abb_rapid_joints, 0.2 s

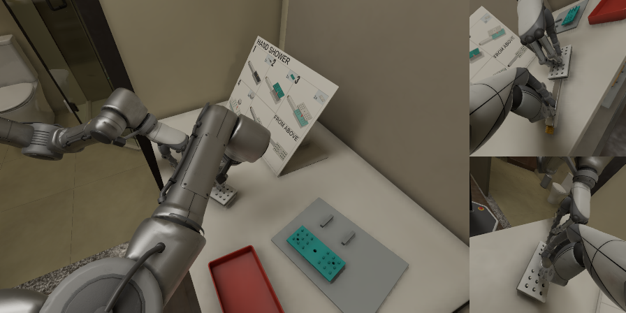R joints 60 33 -54 74 99 -76 -67, 668 -84 49, 1 0 -100, -33 94 0, 19, tips 16 34 134, 26 69 135, 6 69 135, -11 46 60. L joints 29 16 -35 107 22 -82 17, 616 49 34, 0 0 -100, -83 55 0, 2, tips 17 -42 135, 26 -60 136, 7 -60 135, -11 -43 71. Torso joints 778. Base. Camera 521 -482 565, 34 62 -71, 85 -52 -5
T_ROB_R: MoveAbsJ [60.3,32.8,-53.8,74.0,99.3,-76.3,-66.9], vmax, fine, tool0;
T_ROB_R: g_MoveTo 19.0;
T_ROB_R: Set_thumb [15.8,33.5,133.6];
T_ROB_R: Set_index [26.0,68.9,135.2];
T_ROB_R: Set_middle [6.2,68.5,134.7];
T_ROB_R: Set_ring [-10.8,46.3,59.9];
T_ROB_L: MoveAbsJ [28.5,16.4,-35.1,107.4,22.1,-81.6,17.1], vmax, fine, tool0;
T_ROB_L: g_MoveTo 2.0;
T_ROB_L: Set_thumb [17.0,-41.7,135.1];
T_ROB_L: Set_index [25.7,-59.7,135.8];
T_ROB_L: Set_middle [7.0,-60.1,135.2];
T_ROB_L: Set_ring [-10.8,-43.3,71.2];
Set_torso [777.9];
Set_base [0.0,0.0,0.0];

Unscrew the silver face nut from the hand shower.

T_ROB_R: MoveAbsJ [64.9,26.9,-54.5,61.9,102.8,-88.8,-86.4], vmax, fine, tool0;
T_ROB_R: g_MoveTo 4.3;
T_ROB_R: Set_thumb [15.7,45.8,130.0];
T_ROB_R: Set_index [24.7,63.6,133.5];
T_ROB_R: Set_middle [6.3,62.2,132.3];
T_ROB_R: Set_ring [-11.0,45.6,60.5];
T_ROB_L: MoveAbsJ [27.9,16.4,-35.4,106.6,21.7,-80.4,16.8], vmax, fine, tool0;
T_ROB_L: g_MoveTo 2.3;
T_ROB_L: Set_thumb [17.0,-41.7,134.0];
T_ROB_L: Set_index [26.3,-60.6,135.8];
T_ROB_L: Set_middle [7.1,-60.0,135.5];
T_ROB_L: Set_ring [-10.8,-43.3,71.1];
Set_base [-0.1,0.1,0.0];
